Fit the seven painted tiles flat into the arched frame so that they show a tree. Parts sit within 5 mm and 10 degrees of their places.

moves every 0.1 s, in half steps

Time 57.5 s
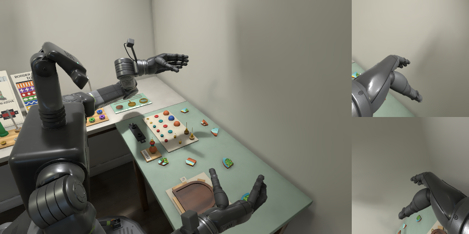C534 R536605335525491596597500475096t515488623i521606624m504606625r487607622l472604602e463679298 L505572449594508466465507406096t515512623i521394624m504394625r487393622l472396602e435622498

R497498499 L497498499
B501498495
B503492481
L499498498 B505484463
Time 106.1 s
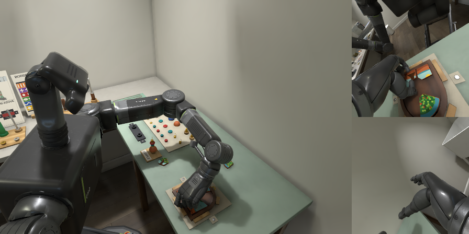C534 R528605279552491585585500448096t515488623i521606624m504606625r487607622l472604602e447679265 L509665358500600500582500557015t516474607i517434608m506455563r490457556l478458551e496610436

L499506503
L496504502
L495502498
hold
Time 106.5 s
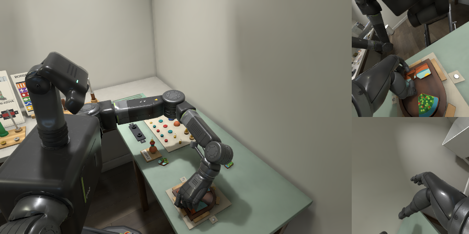C534 R528605279552491585585500448096t515488623i521606624m504606625r487607622l472604602e447679265 L509666358500600500582500557015t516474607i517434608m506455563r490457556l478458551e496611436

hold
hold
hold
Lt501497497i501506498
hold
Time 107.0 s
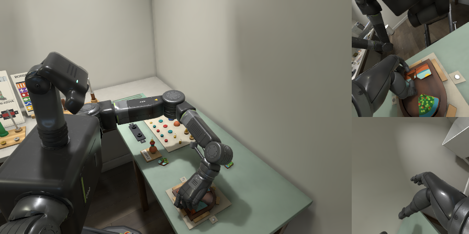C534 R528605279552491585585500448096t515488623i521606624m504606625r487607622l472604602e447679265 L509666357500600500582500557015t517474607i518434608m506455563r490457556l478458551e496611436

hold
hold
Lt499497498i501505498
L498498501t499499499i500502499
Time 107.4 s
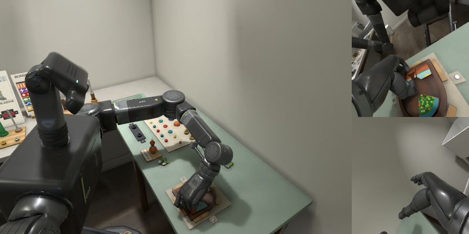C534 R528605279552491585585500448096t515488623i521606624m504606625r487607622l472604602e447679265 L509666357500600500582500557015t517474607i518434608m506455563r490457556l478458551e496611436

L498494501t500501500i500499500
L498490501
L499484503t500502500i500498500
L497476504t500503500i500496500m500500501r500500501l500501501
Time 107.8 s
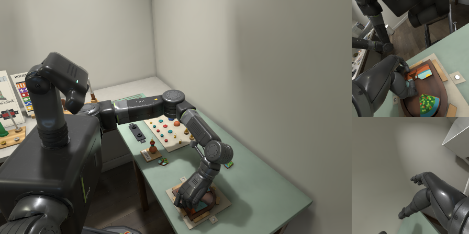C534 R528605279552491585585500448096t515488623i521606624m504606625r487607622l472604602e447679265 L509665357500600500582500557018t517476607i517432608m506455563r490457556l478458551e496610436

L497460508t498508501i498491500m500501505r500502503l500502503
L498442519496498497500t498508501i498491500m500502507r500503504l501503504e491466522
L500424547489490483500t499505500m500502508r500503504l501501504
L499416576481482469500m500500506r500501506
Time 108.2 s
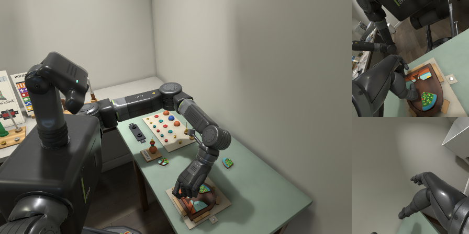C534 R528605278552491585585500448096t515488623i521606624m504606625r487607622l472604602e447679265 L509653363507600496579497561029t516484607i516423608m506457571r490460561l478460555e494604442

L496426597475476459500m500500504l500500502
L495442605474472451500l500500502e395484649
L497456608475468448500r500500502e377494640
L496464611476466447500l501500502e358502629
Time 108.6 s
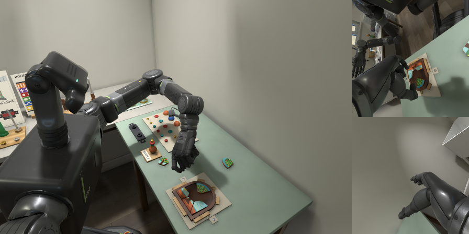C534 R528605279552491585585500448096t515488623i521606624m504606625r487607622l472604602e447679265 L510642383541590484563485576029t516484607i516422608m506457574r490460565l478460557e475600470

L497470617482464449500
L496476620485462452500
L499480625491458458500r500499500l500500501
L500486629493456463500
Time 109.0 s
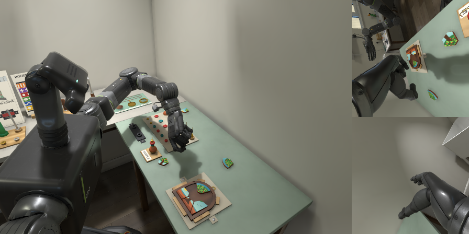C534 R528604279552491585585500448096t515488623i521606624m504606625r487607622l472604602e447679265 L511637407570571492534477591029t516484607i516422608m506457574r490460566l479460559e444605489

L503488634496456473500
L502492637498456483500
L503494639497454490500
L504498640496452495500
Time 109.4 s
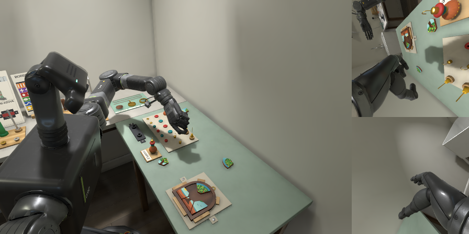C534 R528604279552491585585500448096t515488623i521606624m504606625r487607622l472604602e447679265 L512635434577562513502477597029t516484607i516422608m506457574r490460566l478460559e418609494

L506502640494454501500
L506506640492456506500e442510495
L507510637487458515500e462510496
L508512634482458522500e486506498
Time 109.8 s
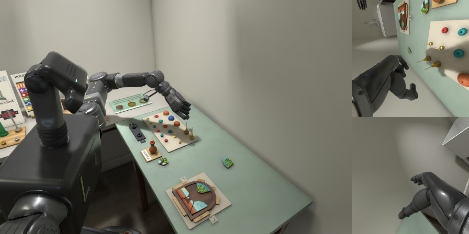C534 R528604279552491585585500448096t515488623i521606624m504606625r487607622l472604602e447679265 L513637462567568529475484595029t516484607i516422608m506457574r490460566l478460559e405611493

L508516630475460530500e510500502
L508520625471462536500
L508524621466464541500
L508530616464464544500
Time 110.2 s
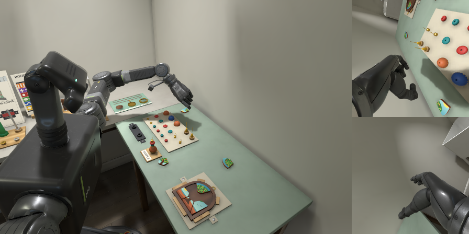C534 R528604279552491585585500448096t515488623i521606624m504606625r487607622l472604602e447679265 L513642487540588526454494589029t516484607i516422608m506457574r490460566l478460559e409610494

L508536612462466545500
L507542606462468545500
L506550595464472540500
L504558581470478535500
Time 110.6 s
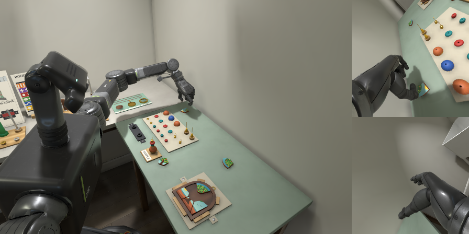C534 R528604279552491585585500448096t515488623i521606624m504606625r487607622l472604602e447679265 L514652506509599506438501579029t516484607i516422608m506457574r490460566l478460559e425609494

L503564561480484523500
L500562542491490513500
L499546521
L498530510
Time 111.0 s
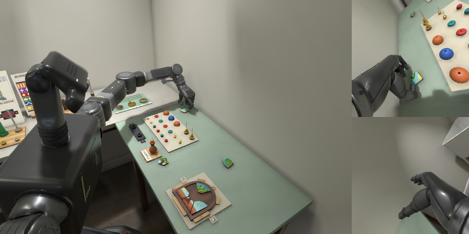C534 R528605279552491585585500448096t515488623i521606624m504606625r487607622l472604602e447679265 L514663513500600500434500575029t516484607i516422608m506457574r490460566l478460559e437611492

L498514501
hold
hold
L498496501500500500500
hold
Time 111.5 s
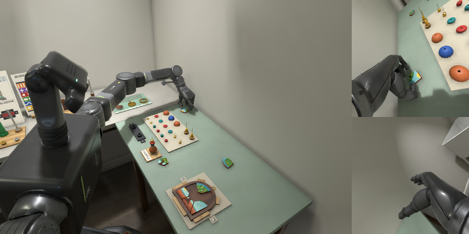C534 R528604279552491585585500448096t515488623i521606624m504606625r487607622l472604602e447679265 L514665514500600500434500575029t516484607i516422608m506457574r490460566l478460559e437611492

L499496498
hold
hold
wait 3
L500496496
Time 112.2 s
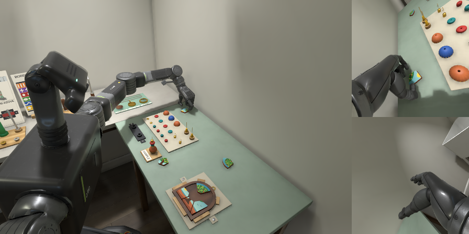C534 R528604279552491585585500448096t515488623i521606624m504606625r487607622l472604602e447679265 L514665514500600500434500575029t516484607i516422608m506457574r490460566l478460559e437611492

hold
hold
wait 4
L496512497
L496526497500498500500
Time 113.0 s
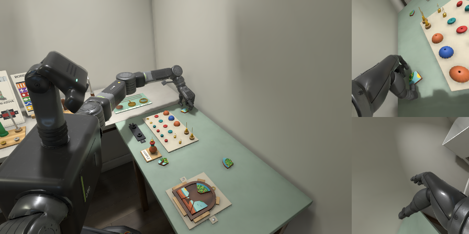C534 R528604279552491585585500448096t515488623i521606624m504606625r487607622l472604602e447679265 L514665513500600500434500575029t516484607i516422608m506457574r490460566l478460559e437611492

L496528497
L499518498
L499508498
hold
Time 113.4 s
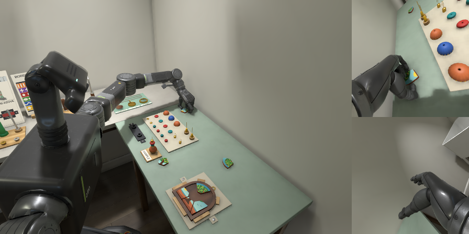C534 R528604279552491585585500448096t515488623i521606624m504606625r487607622l472604602e447679265 L513670513500600500433500574029t516484607i516422608m506457574r490460566l478460559e437613492

hold
hold
L499496498t501495500i501504500
hold
Li501505500
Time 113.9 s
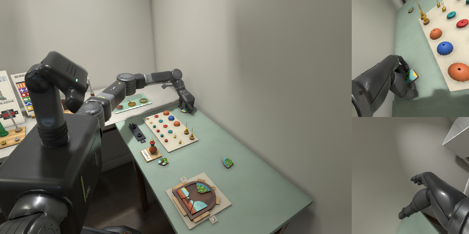C534 R528604279552491585585500448096t515488623i521606624m504606625r487607622l472604602e447679265 L513670513500600500433500574024t517480607i517426608m506457574r490460566l478460559e437613492

Lt500497500i500505500
Li500505500
Li500505500
Lt500502499i500501499
L499496498t500499498i500503498m500500498r500500498l501500499
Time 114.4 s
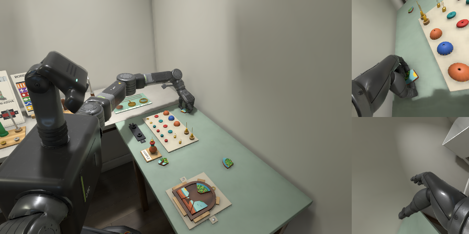C534 R528604279552491585585500448096t515488623i521606624m504606625r487607622l472604602e447679265 L513670513500600500433500574021t516479607i517431608m506457574r490460566l478460559e437613492

Lt500497499m500500497r500500497l501500497
Lm500500497r500500497
Lt501495499i501505499m500500497r500500497l501500498
L499494498m500500497r500500497l500500498
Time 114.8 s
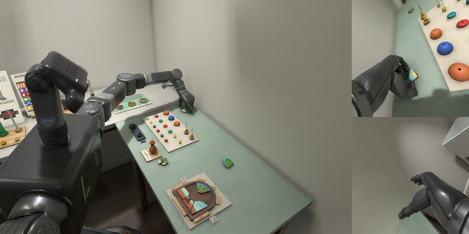C534 R528604279552491585585500448096t515488623i521606624m504606625r487607622l472604602e447679265 L514670513500600500433500574019t517478606i517431607m506457570r490460563l479460556e437613492

L499490498m500500497l500500498
L499482498t500496499i501506498m500500497r500500497l500500498
L498474496
L498466496m500500497r500499497l500499498
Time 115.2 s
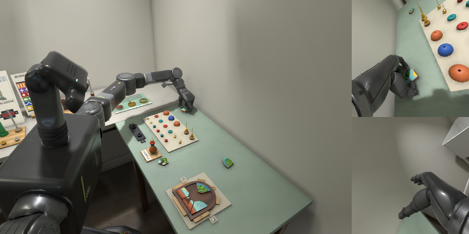C534 R528604279552491585585500448096t515488623i521606624m504606625r487607622l472604602e447679265 L514667513500600500433500574019t517477607i517431608m506457567r490460559l479460554e436612492

L499468498
L498480501
L497492499m500499498r500499498l500499498
hold
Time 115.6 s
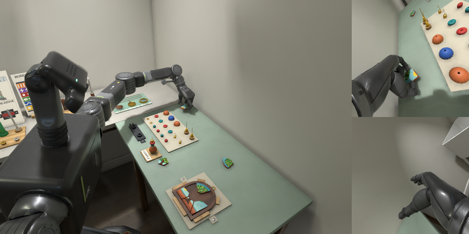C534 R528605279552491585585500448096t515488623i521606624m504606625r487607622l472604602e447679265 L513664513500600500433500574019t517477607i517431608m506456563r490459557l478459551e436611492

hold
L500480496r499498499
L503462488504500498500
L507442468514500493500
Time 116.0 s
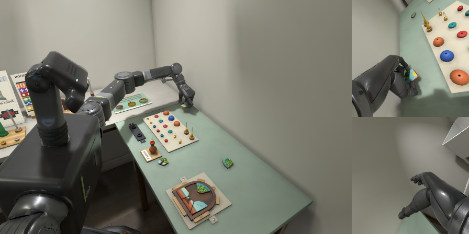C534 R528604279552491585585500448096t515488623i521606624m504606625r487607622l472604602e447679265 L514659512501600501433499574019t517477607i517431608m506456563r490457555l478458551e435611492

L510434446524502486500
L511436428537504475500
L512444414544504467500
L512456401548506461500
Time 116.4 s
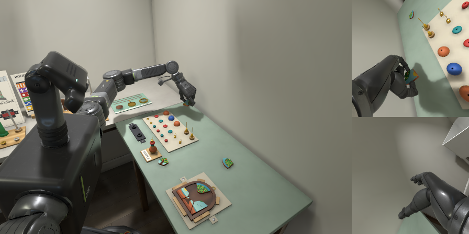C534 R528604279552491585585500448096t515488623i521606624m504606625r487607622l472604602e447679265 L517648499517595526434491574019t517477607i517431608m506456563r490457555l478458551e422609494

L511460390548508457500
Re502500499 L511468377546512453500e447510497
L509472369540514454500
L506476361530518456500
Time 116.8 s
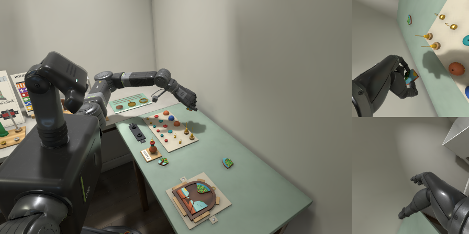C534 R528604279552491585585500448096t515488623i521606624m504606625r487607622l472604602e447679265 L520641477546574549436489576019t517477607i517431608m506456563r490457555l478458551e411610494

L504482358519518462500
L503486356506520471500
L502488354494522478500
L500492358487522486500
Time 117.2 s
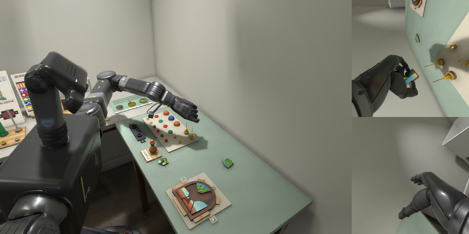C534 R528604279552491585585500448096t515488623i521606624m504606625r487607622l472604602e447679265 L521638449566561544445498584019t517477607i517431608m506456563r490457555l478458551e414610494

L497496357482522491500
L495500358479522502500
L493504361473522513500e590490492
L492508366471520527500e600482487
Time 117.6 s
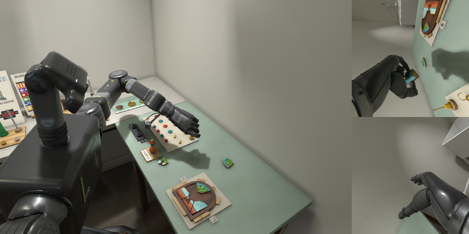C534 R528604279552491585585500448096t515488623i521606624m504606625r487607622l472604602e447679265 L520639420568569524458511590019t517477607i517431608m506456563r490457555l478458551e429609493

L491512371469518537500
L491516376473516549500
L490520383476514556500
L490526389482512560500
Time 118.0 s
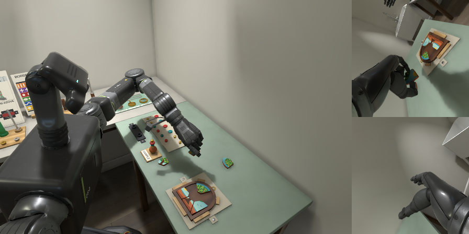C534 R528605279552491585585500448096t515488623i521606624m504606625r487607622l472604602e448680265 L518644396542590504463513592019t517477607i517431608m506456563r490457555l478458551e451605487

L490536393488510562500
L489546401493510559500e604494431
L487554413497508553500
L488560435500504538500
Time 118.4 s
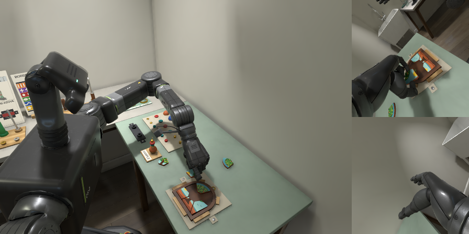C534 R528605279552491585585500448096t515488623i521606624m504606625r487607622l472604602e447679265 L514654377505600499465503594019t517477607i517431608m506456563r490457555l478458551e472604473

L489562454502502521500
L491550478
L493534490
L497516499
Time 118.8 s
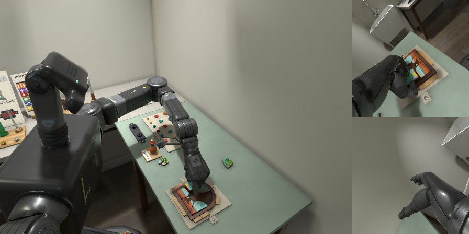C534 R528605279552491585585500448096t515488623i521606624m504606625r487607622l472604602e447679265 L513663372499600500466500594019t517477607i517431608m506456563r490457555l478458551e478608468

L498506501
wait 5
L499498503
hold
hold
hold
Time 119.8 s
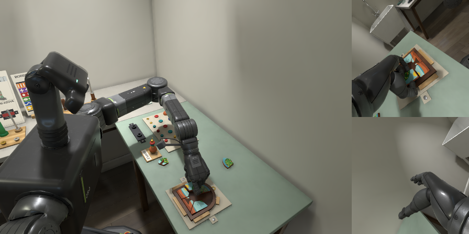C534 R528605279552491585585500448096t515488623i521606624m504606625r487607622l472604602e447679265 L513664372500600500466500594019t517477607i517431608m506456563r490457555l478458551e478609468

L498504501
L498510501
L499514503
L499512503
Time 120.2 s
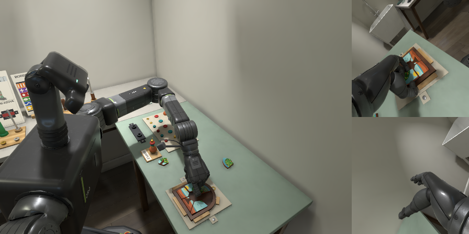C534 R528605279552491585585500448096t515488623i521606624m504606625r487607622l472604602e447679265 L513666372500600500466500594019t517477607i517431608m506456563r490457555l478458551e478610468

hold
L497502504
hold
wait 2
L498498501t499498499i500503499
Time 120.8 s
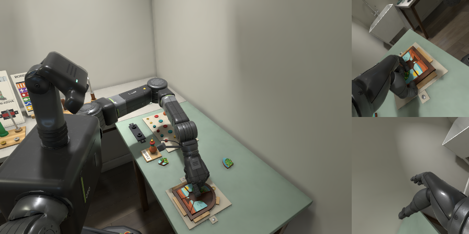C534 R528605279552491585585500448096t515488623i521606624m504606625r487607622l472604602e447679265 L513666373500600500466500594019t517477607i517430608m506456563r490457555l478458551e478611468

L498496501t500500501i500501500
L498494501t500501500i500499500
L498490501t500502500i500498500
L498484501t500503500i500498500
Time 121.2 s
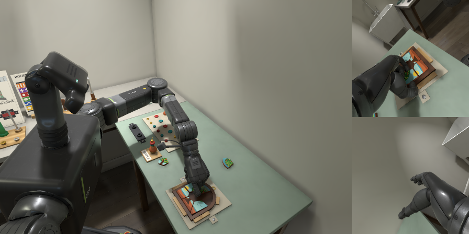C534 R528605279552491585585500448096t515488623i521606624m504606625r487607622l472604602e447679265 L513666373500600500466500594021t517478607i517429608m506456563r490457555l478458551e478610468

L498476501t500503500i500497500e500484500
L504464503t499507501i499493500m500501504r500502504l500501503e501476497
L510454506503498492500t499505501m500500506
L524446513513490472500m500500507r500502507l501502506
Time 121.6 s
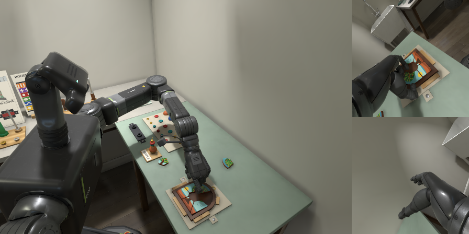C534 R528605279552491585585500448096t515488623i521606624m504606625r487607622l472604602e447679265 L514660373501600500465500594031t516485608i516423608m506456566r490459559l478459553e477606468

L535444521524480448500m500500506r500500504l501501504
L541452525528472433500m500501505r500500504l500500503
L544464526527466427500m500500503l500500502
L546474526522462427500m500500502r500500502
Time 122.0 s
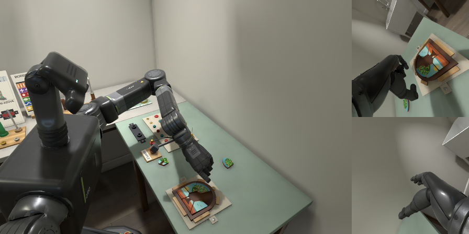C534 R528605279552491585585500448096t515488623i521606624m504606625r487607622l472604602e447679265 L523651379537591520450502587031t516485608i516421608m506457573r490459564l478460557e478600467

L552476530517458425500r500500502
L560480537506452430500l501500501
L567484547494446436500r500501501
L571492554476442451500e520550477
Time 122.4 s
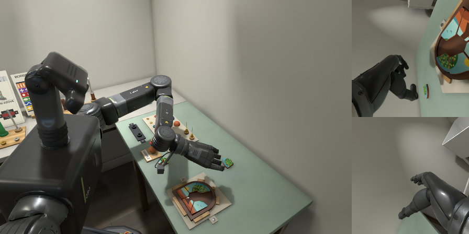C534 R528605279552491585585500448096t515488623i521606624m504606625r487607622l472604602e447679265 L536646386564565540431526568032t516485608i516421608m506457574r490459566l479461559e483606461

L572498561459438466500l500500501e512548483
L565504560445438491500e504540494
L554510556436442515500e497532504
L542516551431448536500e492520511
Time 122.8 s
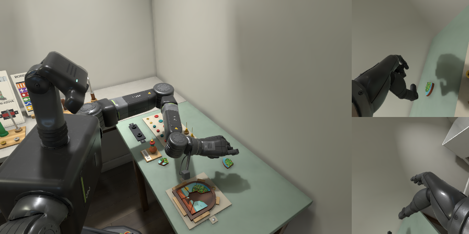C534 R528605279552491585585500448096t515488623i521606624m504606625r487607622l472604602e447679265 L549647397552574542415547523032t516485608i516421608m506457574r490460566l478461560e484614460

L535522545430452548500e490514512
L528530540434458552500
L522540536442464550500
L514550529456474542500
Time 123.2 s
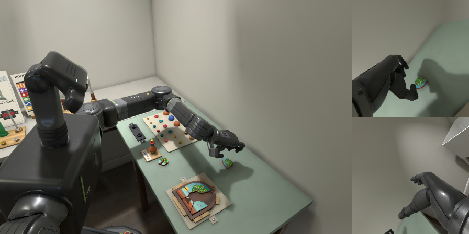C534 R528605279552491585585500448096t515488623i521606624m504606625r487607622l472604602e447679265 L553654404513598513403516480032t516485608i516421608m506457574r490460566l478461560e483617462

L508554521471482527500
L502548513485490514500
L498534505
L496516502500500500500
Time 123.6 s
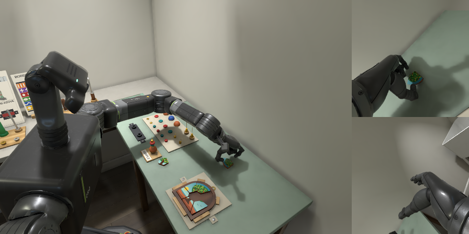C534 R528605279552491585585500448096t515488623i521606624m504606625r487607622l472604602e447679265 L554664406500600499404499470032t516485608i516421608m506457574r490460566l478461560e481622462

hold
hold
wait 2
L500512500500502500500
L500526500500504500500
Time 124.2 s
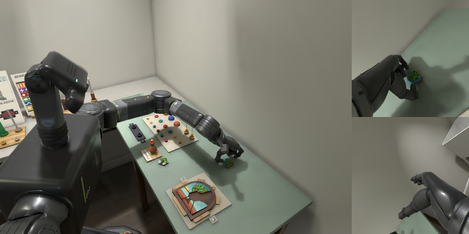C534 R528605279552491585585500448096t515488623i521606624m504606625r487607622l472604602e447679265 L554665406500600500404500471032t516485608i516421608m506457574r490460566l478461560e481622462

L498530501
L499520503e499504503
L498508501
L498502501
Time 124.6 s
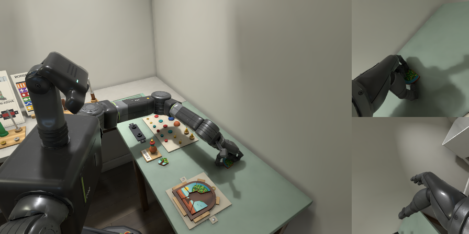C534 R528605279552491585585500448096t515488623i521606624m504606625r487607622l472604602e447680265 L554670407500600500404500472032t516485608i516421608m506457574r490460566l478461560e481624463

hold
hold
Lt500497498i500503499
Lt500495498i500505499
hold
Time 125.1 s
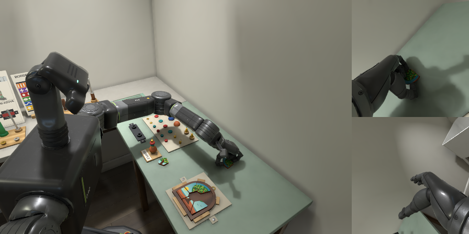C534 R528605279552491585585500448096t515488623i521606624m504606625r487607622l472604602e447679265 L554670406500600500404500472026t516482606i516425607m506457574r490460566l478461560e481624463

Lt501495500i501505500
Li501505500
Lt500501500i500500501
Lt499499499i500502499m500500499r500500499l501500499
Lt499497499i500504498m500500497r500500497l501500497
